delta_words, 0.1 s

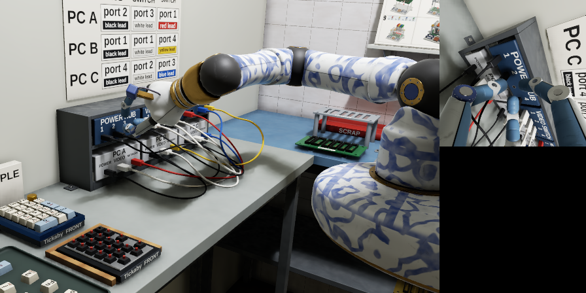R -173 231 905, -72 49 49, 17 -55 81, 20, tips 0 -18 147, 16 9 147, -16 9 146. Base. Camera 383, 2 29 96, 100 -6 0

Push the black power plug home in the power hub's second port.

R left 1 down 3 tipnear 3 tipleft 1 open 1t500499500i500500500m499501500
